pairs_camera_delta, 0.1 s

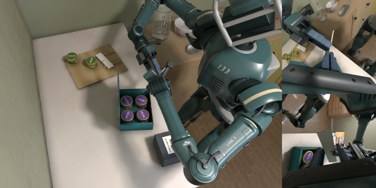R 67 -91 1051, 44 90 -6, 42 -26 -87, 46. L 65 -66 1019, 2 -19 98, 70 71 13, 2. Base. Camera 961, 4 -59 -80

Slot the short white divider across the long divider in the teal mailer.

R: position x=-13 y=-18 z=+2 rotation rx=+0.0 ry=-1.3 rz=+0.0 | L: position x=-3 y=+4 z=+1 rotation rx=-0.6 ry=-0.2 rz=-2.1 grip=-2
